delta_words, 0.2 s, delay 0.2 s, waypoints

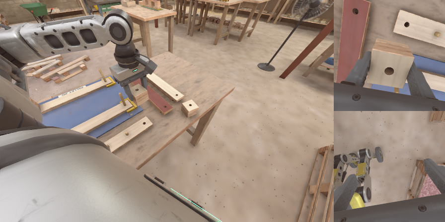R 445 118 -65, 0 100 0, 88 0 -48, 110. L -111 293 320, 1 100 -1, -72 0 -69, 55. Base. Head 29 52. Camera 430, 0 78 62, 100 0 0

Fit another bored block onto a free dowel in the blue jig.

R near 1 L left 83 up 15 away 35 cw 2 close 10 B500500500
